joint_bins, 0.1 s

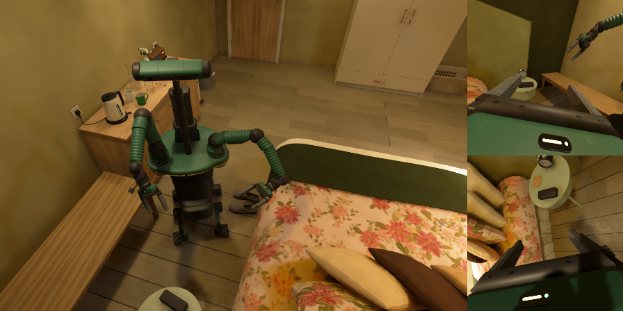R joints 17 5 8 113 34 39 -4, 539 -181 954, 50 29 -82, -34 -81 -49, 110. L joints 62 59 28 81 53 88 46, 532 316 905, 38 -92 -7, -93 -38 -5, 110. Torso joints 475. Base. Camera 1427 90 2209, -69 12 -71, 17 99 -1

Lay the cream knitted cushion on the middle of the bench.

128 128 128 128 128 128 128 255 128 128 128 128 128 128 128 255 128 148 129 133
